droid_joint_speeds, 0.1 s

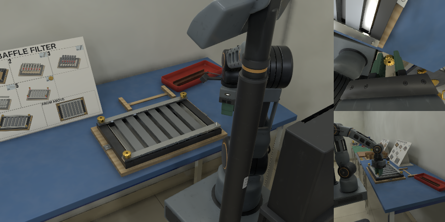R joints 34 -16 136 0 61 -67, 272 -145 82, -1 0 -100, 54 -84 -1, 23. Torso joints 394. Base. Camera -436 638 766, 67 -49 -56, -59 -81 1

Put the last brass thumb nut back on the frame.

[-0.18, -0.08, 0.07, -0.04, 0.01, -1.64, 1.00, 0.000, 0.000, 0.000, 0.00]
